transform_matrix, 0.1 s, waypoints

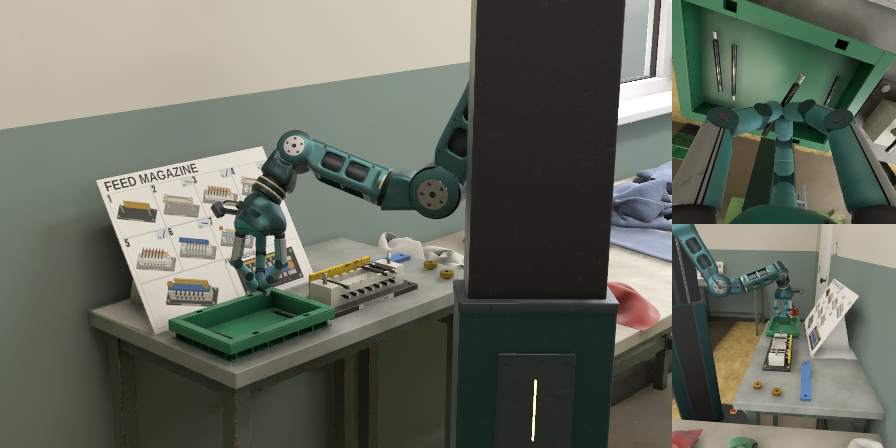R 157 445 95, -2 4 -100, 55 -83 -5, 2, tips 0 -11 151, 7 4 151, -7 4 151. Base. Camera -1674 256 707, 96 3 -27, 3 -100 0
matrix: 0.835 0.549 -0.023 0.157 0.550 -0.834 0.041 0.445 0.003 -0.047 -0.999 0.095; gripper: 0.002; thumb: 0.000 -0.011 0.151; index: 0.007 0.004 0.151; middle: -0.007 0.004 0.151
base: 0.000 0.000 0.000

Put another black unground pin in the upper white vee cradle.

matrix: 0.805 0.592 -0.025 0.226 0.593 -0.805 0.031 0.375 -0.002 -0.040 -0.999 0.109; gripper: 0.000; thumb: 0.000 -0.008 0.150; index: 0.003 0.002 0.149; middle: -0.005 0.003 0.149
